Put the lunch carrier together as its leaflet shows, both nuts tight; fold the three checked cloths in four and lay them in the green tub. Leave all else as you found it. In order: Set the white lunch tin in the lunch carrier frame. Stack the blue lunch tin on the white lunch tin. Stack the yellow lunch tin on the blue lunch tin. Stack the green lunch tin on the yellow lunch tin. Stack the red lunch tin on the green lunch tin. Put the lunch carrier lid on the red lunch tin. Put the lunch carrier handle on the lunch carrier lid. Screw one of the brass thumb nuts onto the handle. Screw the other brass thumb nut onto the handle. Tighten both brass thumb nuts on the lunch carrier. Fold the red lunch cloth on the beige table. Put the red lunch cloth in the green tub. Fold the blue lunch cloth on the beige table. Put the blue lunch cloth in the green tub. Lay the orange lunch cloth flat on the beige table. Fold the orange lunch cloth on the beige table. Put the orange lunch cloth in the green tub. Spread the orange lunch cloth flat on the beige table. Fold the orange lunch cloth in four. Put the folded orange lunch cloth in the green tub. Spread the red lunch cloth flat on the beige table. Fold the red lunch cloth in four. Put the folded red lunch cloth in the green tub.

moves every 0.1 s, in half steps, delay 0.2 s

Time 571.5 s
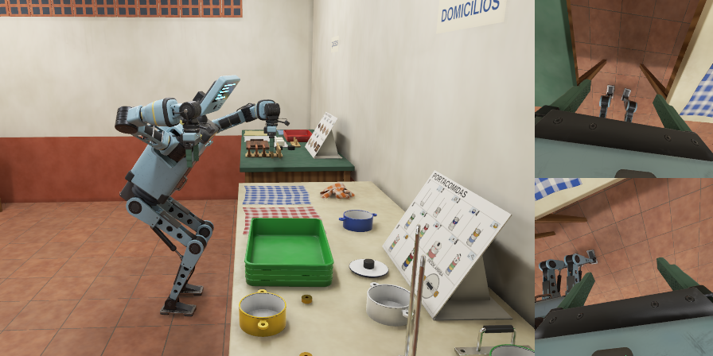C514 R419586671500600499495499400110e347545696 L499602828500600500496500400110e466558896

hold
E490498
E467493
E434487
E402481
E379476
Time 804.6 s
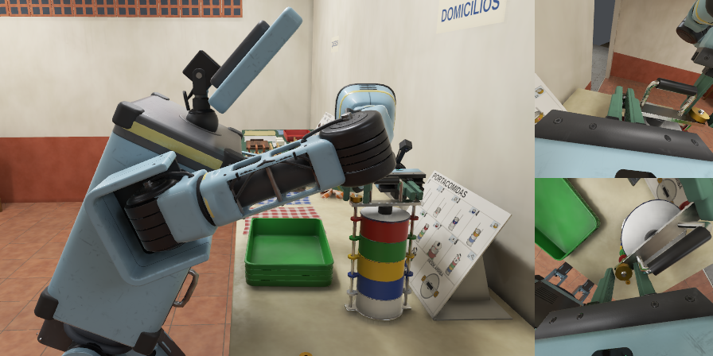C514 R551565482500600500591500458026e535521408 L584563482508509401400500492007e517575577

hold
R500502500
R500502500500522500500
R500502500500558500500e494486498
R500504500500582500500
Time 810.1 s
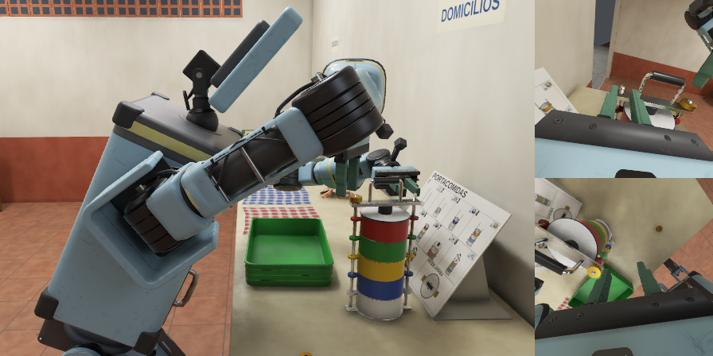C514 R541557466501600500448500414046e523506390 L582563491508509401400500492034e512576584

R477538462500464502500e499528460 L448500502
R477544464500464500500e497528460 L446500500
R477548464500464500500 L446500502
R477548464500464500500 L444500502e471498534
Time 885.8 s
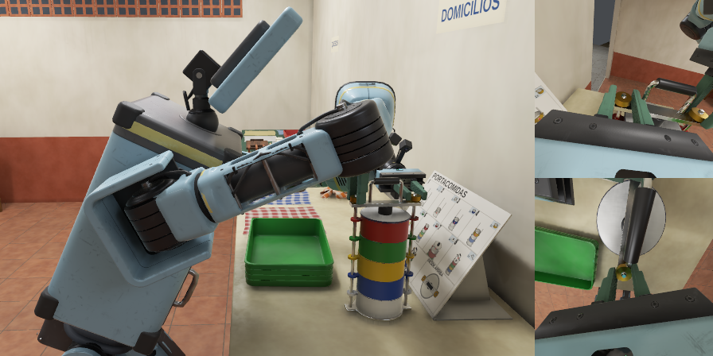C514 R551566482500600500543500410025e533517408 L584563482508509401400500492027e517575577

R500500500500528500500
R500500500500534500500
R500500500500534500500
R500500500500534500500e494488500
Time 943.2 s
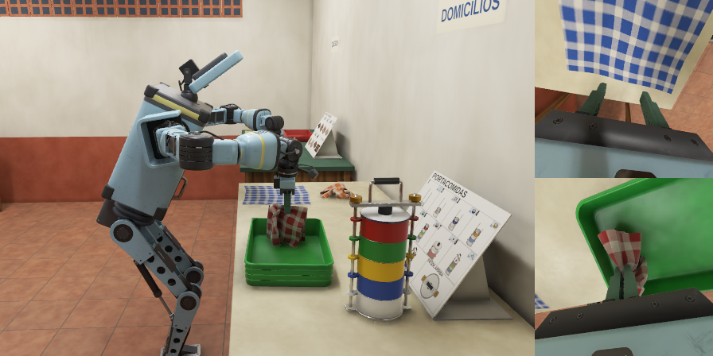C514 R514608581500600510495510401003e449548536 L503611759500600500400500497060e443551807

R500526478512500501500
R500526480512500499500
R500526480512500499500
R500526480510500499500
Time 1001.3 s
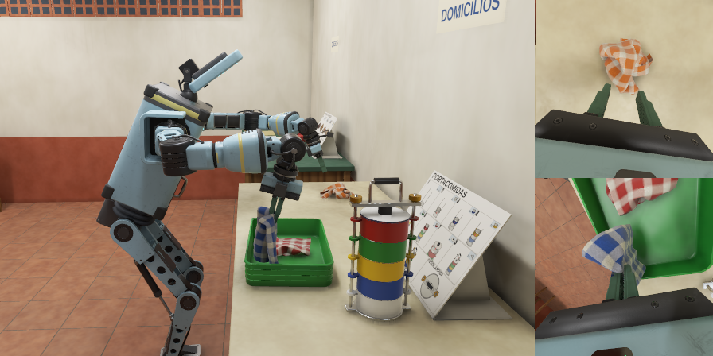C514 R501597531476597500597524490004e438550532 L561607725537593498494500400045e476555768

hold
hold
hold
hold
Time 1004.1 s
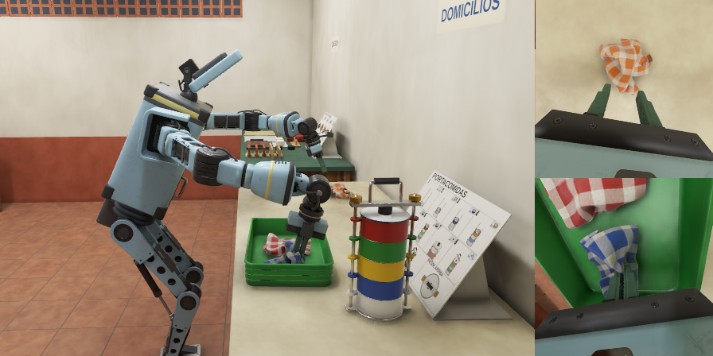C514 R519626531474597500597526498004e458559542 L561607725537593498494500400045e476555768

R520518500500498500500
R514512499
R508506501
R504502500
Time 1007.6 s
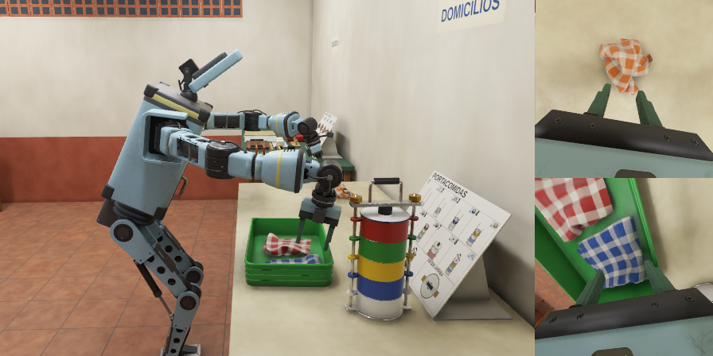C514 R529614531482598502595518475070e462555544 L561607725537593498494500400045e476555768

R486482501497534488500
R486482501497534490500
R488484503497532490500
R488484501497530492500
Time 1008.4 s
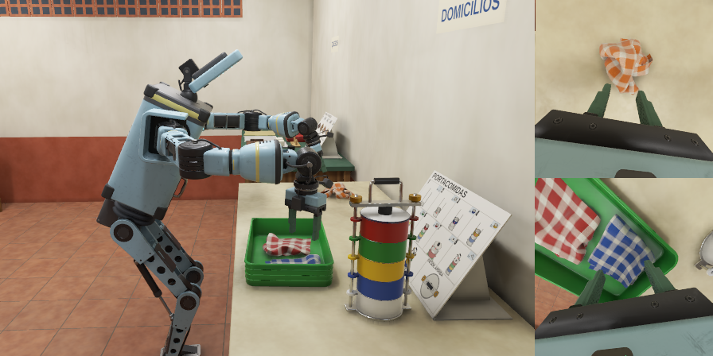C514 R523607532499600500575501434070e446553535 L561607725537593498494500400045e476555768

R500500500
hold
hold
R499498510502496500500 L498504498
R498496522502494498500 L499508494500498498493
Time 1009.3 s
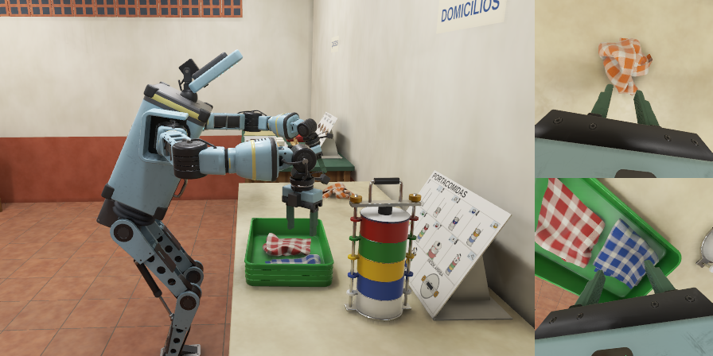C514 R522606537502600502576500435070e445553534 L560609724538592498495500400038e476556768

R491486590511474493500e492492497 L492534479500492496500
R492486592513474493490e500498500 L492536477500492496500
R493492590517476494500e502500500 L492534479498492496500
R492494592519478494500 L494532481498492498500
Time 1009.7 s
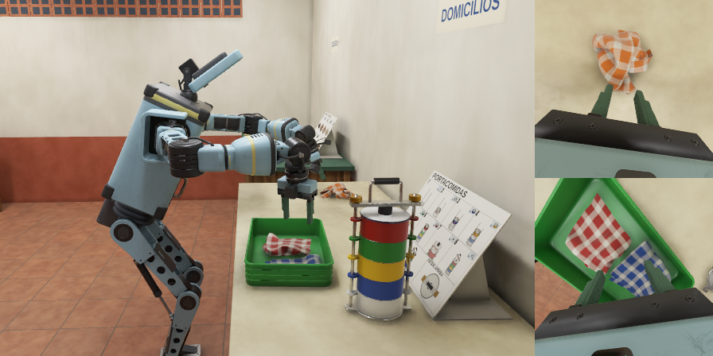C514 R520603557506599511588500452070e443552533 L558617719540591501502500400038e476560765

R492496594521480494500 L495530487500494498500
R492498594524482497500 L499526490
R492500594526484497500 L501526494
R492500594524484497500 L504524498
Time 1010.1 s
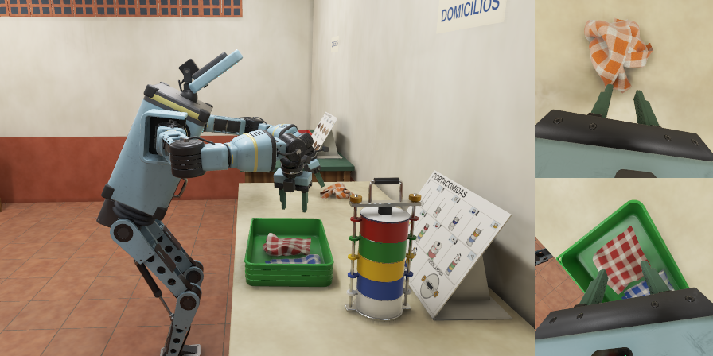C514 R519602574507597523594501465060e444552534 L557623715542591503507500400038e476563764

R492500594524484497500 L504522502
R492500594527484495500 L504520500
R492500594527484495500e521506510 L504520500
R492500594524484497500e525508513 L504520500
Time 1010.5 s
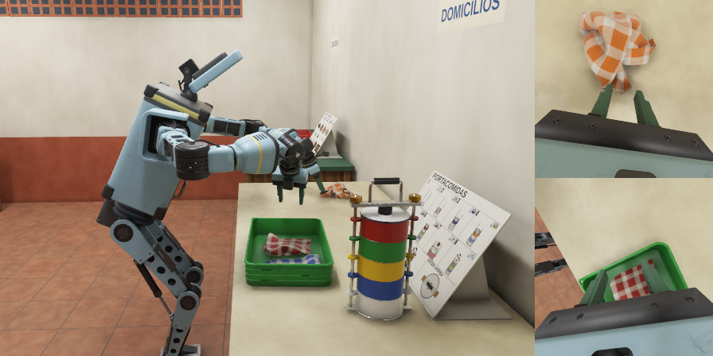C514 R517602598505590544598504479060e448555536 L558629715542591503507500400038e476567762

R492498592524484497500e530512517 L502518500
R490500593524484497500e532516519 L502516500
R490500593524484497500e534518522 L502514500
R491498590524484497500 L502508500
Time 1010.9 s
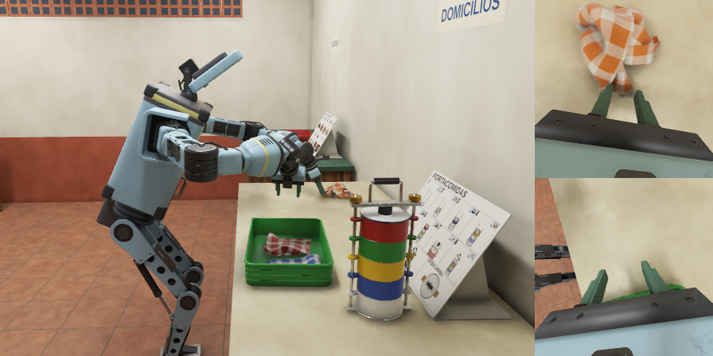C514 R516602616502581558599504491060e453556538 L559632715542591503507500400038e476568761

R492498580523486496500
R493498568521488496500
R495498548514492497500
R497498528508496499500
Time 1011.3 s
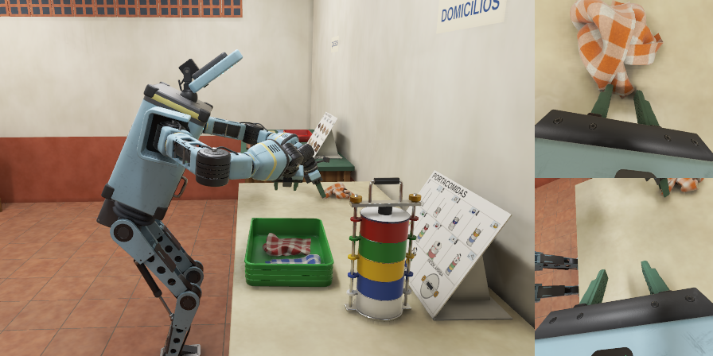C514 R513602637496568573600502504060e461562544 L559634715542591503507500400038e476569760

R499500512504498498500
hold
hold
hold
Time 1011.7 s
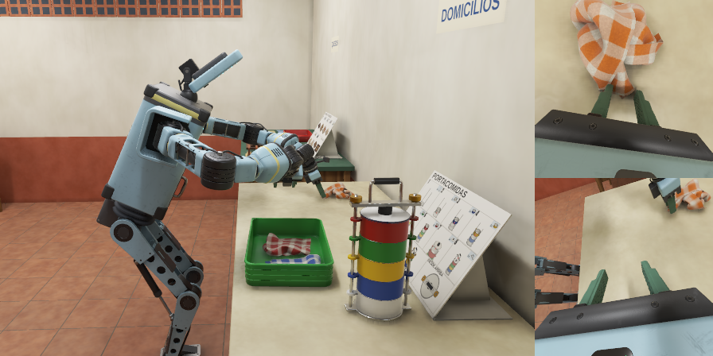C514 R513601642494564576600500508060e463563546 L559634715542591503507500400038e476569760

hold
L502500500
L504500500
L504500498
L504500498
L506502501
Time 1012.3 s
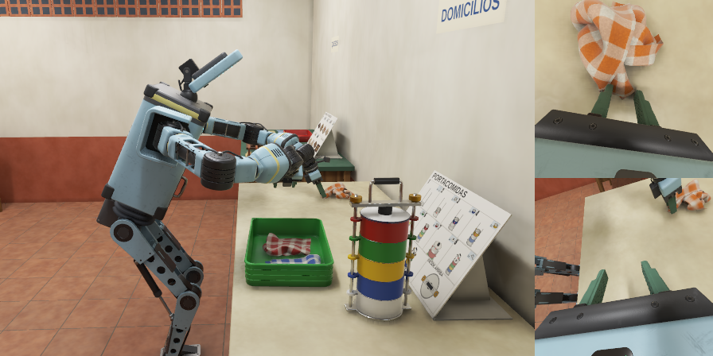C514 R513601642494564576600500508060e462563546 L559634715542591503507500400038e476569760

hold
L502504500
hold
hold
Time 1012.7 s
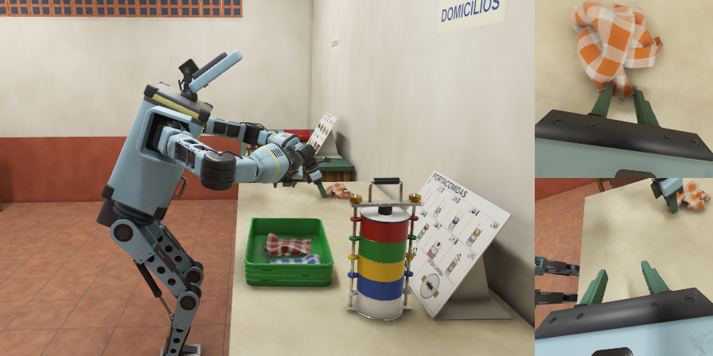C514 R513601642494564576600500508060e462563546 L560635715542591503507500400038e477570759

hold
L500502500
hold
L500502500
hold
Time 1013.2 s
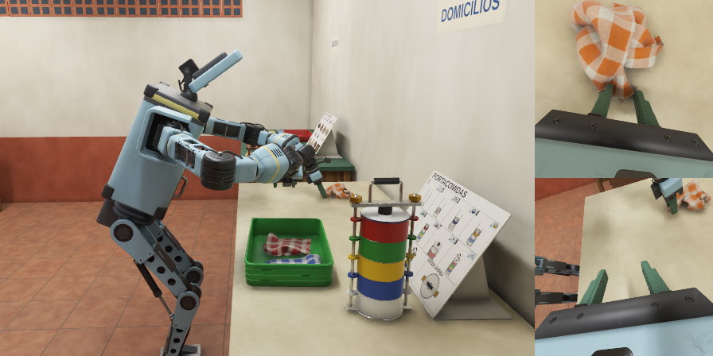C514 R513601642494564576600500508060e462563546 L560635715542591503507500400038e477570759

hold
L500502498
L500504498
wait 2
L500502500500500500493
hold
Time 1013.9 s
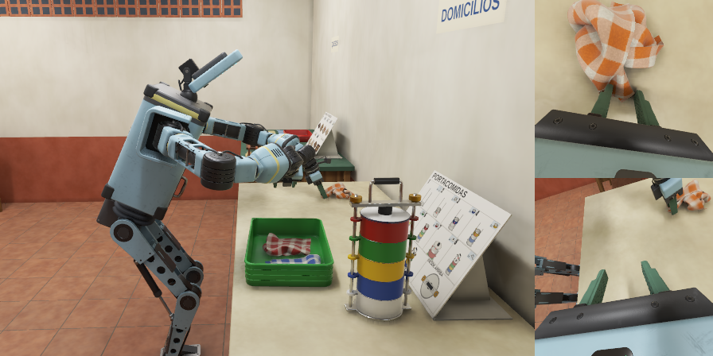C514 R513601642494564576600500508060e462563546 L560635715542591503507500400038e477570758

hold
hold
L500502500500498500491
hold
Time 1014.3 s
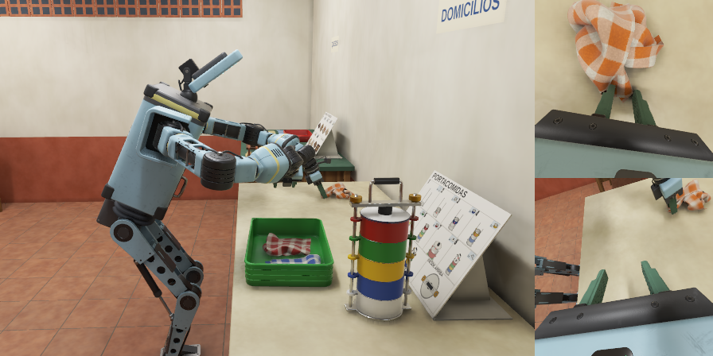C514 R513601642494564576600500508060e462563546 L560635715542591503507500400031e477570758

L500502500500500500503
hold
L500502500498500500490
L500502500498500500490
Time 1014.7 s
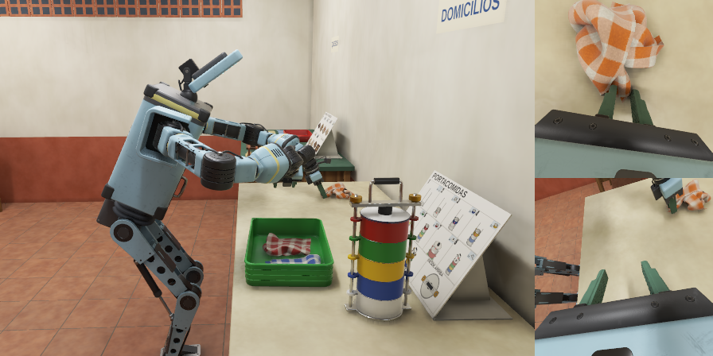C514 R513601642494564576600500508060e462563546 L560635715543590504508500400025e477570758

L500502500500500502490
hold
L500502500500500500500
L500502500500500500503
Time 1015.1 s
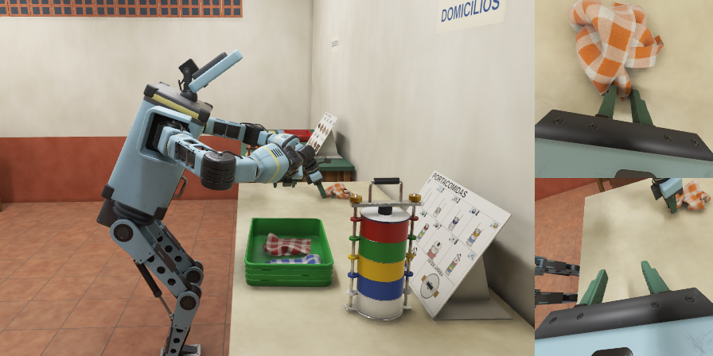C514 R513601642494564576600500508060e462563546 L560635715542591503508500400018e477570758

L500502500500500500495
L500502500500500500491
hold
L500502500500500500503
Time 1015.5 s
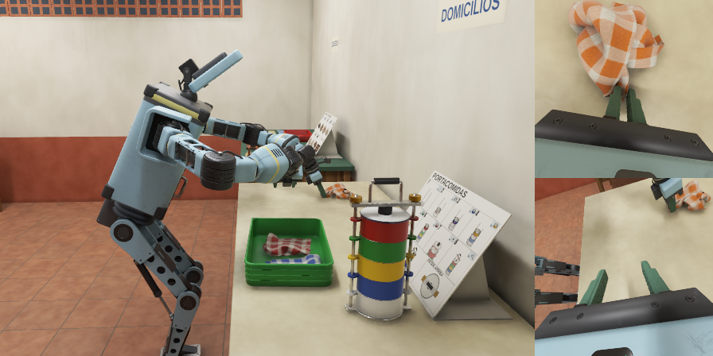C514 R513601642494564576600500508060e462563546 L560635715542591503508500400009e477570758

L500502500500500500495
L500502500500500500495
hold
hold
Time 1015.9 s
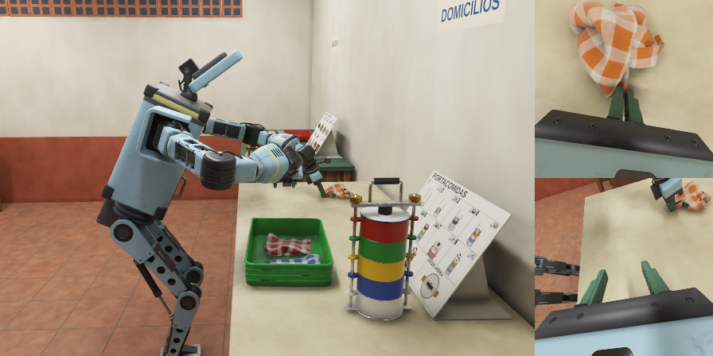C514 R513601642494564576600500508060e462563546 L560635715542590503508500400003e477570758

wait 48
L500498500
L500494500
L500484500
L498474500e503480506
L498466500
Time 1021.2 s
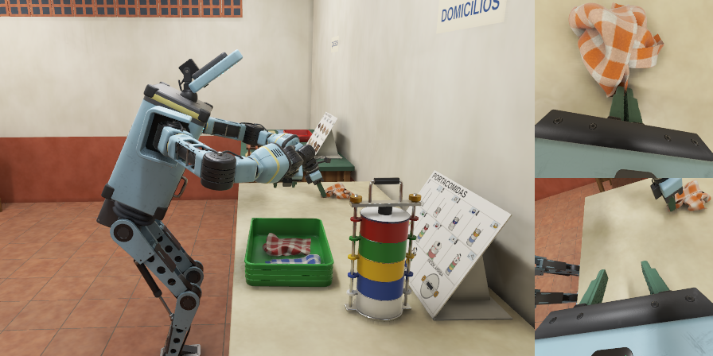C514 R513601642494564576600500508060e462563546 L560634715542591503507500400003e477569759

L496464500
L496462500
L496458500500502500500
L494452499500506500500
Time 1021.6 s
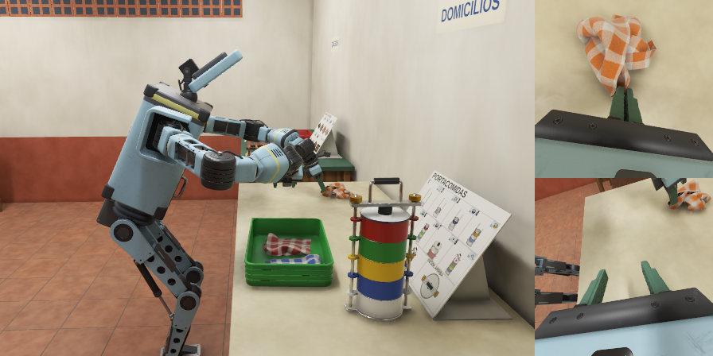C514 R513601642494564576600500508060e462563546 L559626715542591503508500400003e477565761

L490450499500512502500
L488446501500518500500
L486442499500522500500e493468529
L484440498500524500500e493466527
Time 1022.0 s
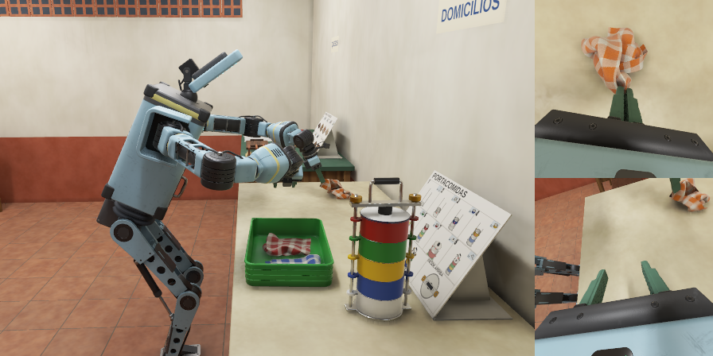C514 R513601642494564576600500508060e462563546 L558615715543590500499500400003e476560766

L482438498500524500500e494468523
L482438498500526500500
L482440498500526502500
L482438498500526502500
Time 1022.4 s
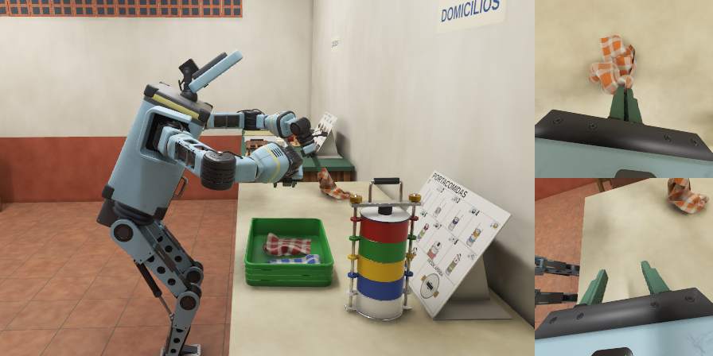C514 R513601642494564576600500508060e462563546 L554603714542590493483500401003e475554770

L482438498500526500500
L480438498500526500500
L478438498500528500500
L476440498498530500500e488472519
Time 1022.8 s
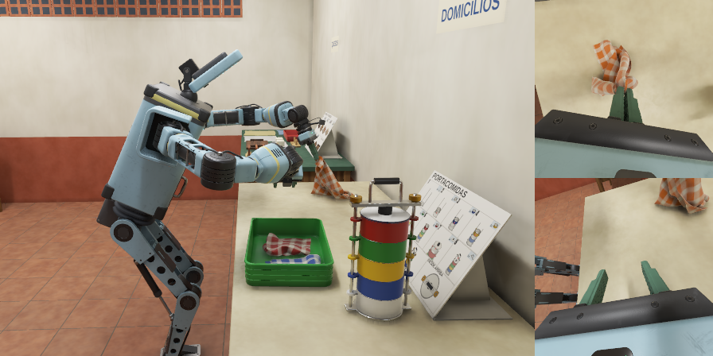C514 R513601642494564576600500508060e462563546 L550588714539591484462500408003e472548775

L472442495496530498500
L468446495496530498500
L465448492496532498500
L465448492494534497500
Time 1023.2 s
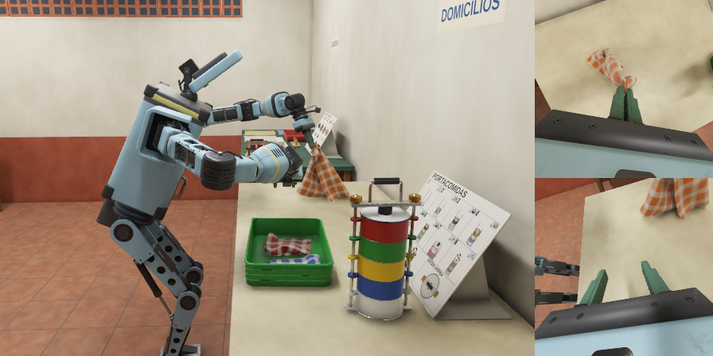C514 R513601642494564576600500508060e462563546 L545577713536590475444499417003e470544778

L463448490494536497500
L461450492494534497500
L461450492494534497500
L463450492496534498500
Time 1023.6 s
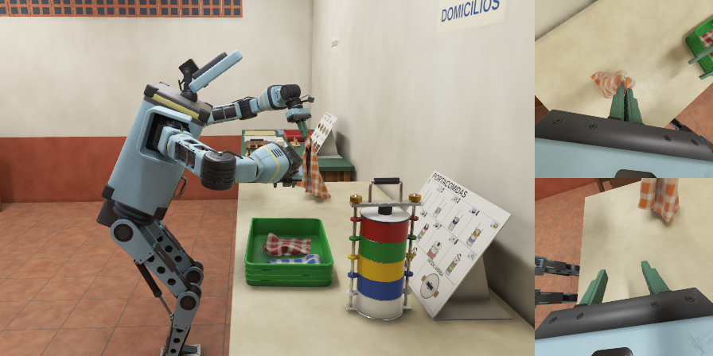C514 R513601642494564576600500508060e462563546 L535564711529587461423498437003e467541783

L463448492494534495500e491484509
L461446492494536497500
L458448494494536497500
L459448492494534497500
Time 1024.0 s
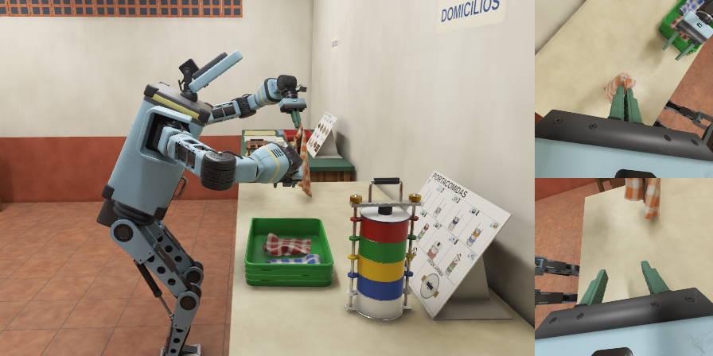C514 R513601642494564576600500508060e462563546 L528554710522585453410498456003e466539784

L460450494494532497500
L466454495496530498500
L472462495496526498500
L480474496498518498500
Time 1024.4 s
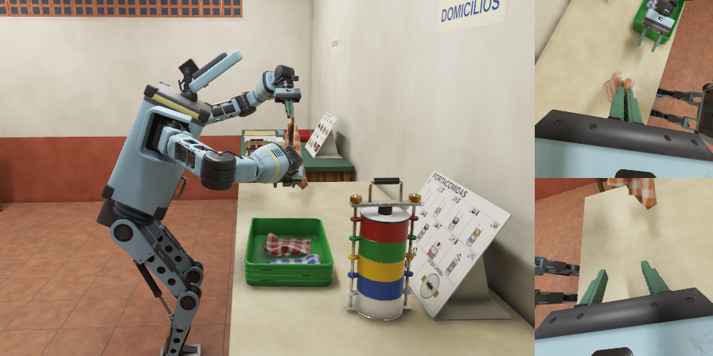C514 R513601642494564576600500508060e462563546 L518541708509583445402499483003e466536784

L486486499498512500500
hold
L498498500
hold
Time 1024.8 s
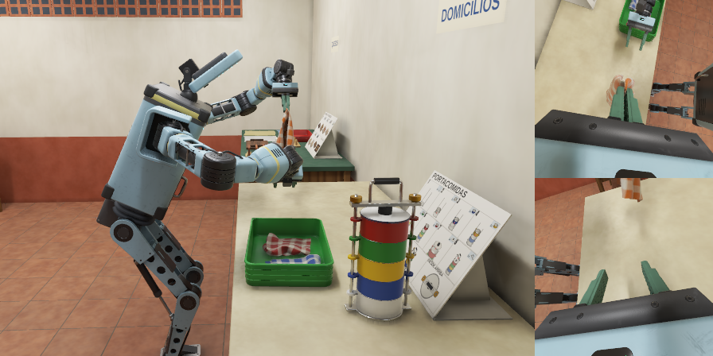C514 R513601642494564576600500508060e462563546 L515537708504582443400500493003e466535783

hold
hold
hold
hold
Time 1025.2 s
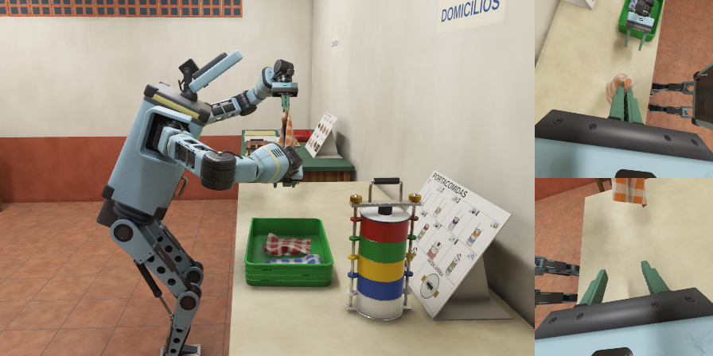C514 R513601642494564576600500508060e462563546 L515537708504582443400500492003e466535783

hold
hold
hold
hold
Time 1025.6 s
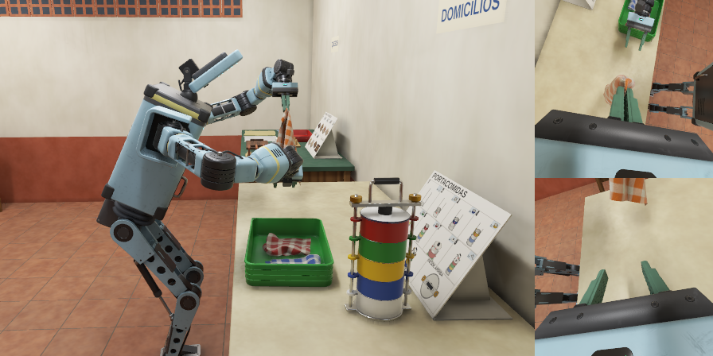C514 R513601642494564576600500508060e462563546 L515537708504582443400500492003e466535783

hold
hold
hold
hold
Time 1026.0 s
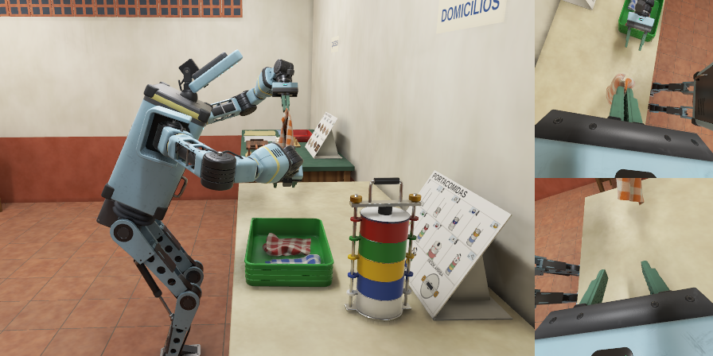C514 R513601642494564576600500508060e462563546 L515537708504582443400500492003e466535783

hold
hold
hold
hold
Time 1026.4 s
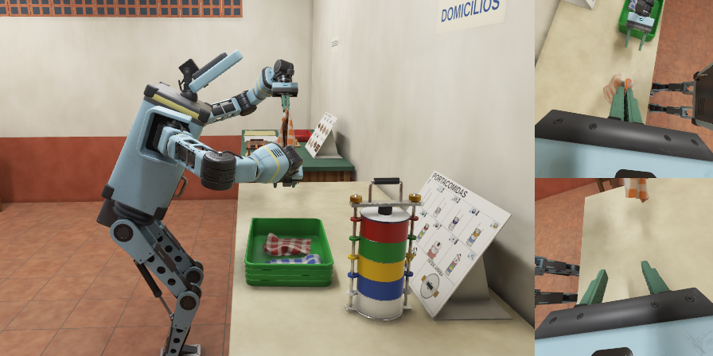C514 R513601642494564576600500508060e462563546 L515537708504582443400500492003e466535783

hold
hold
hold
hold
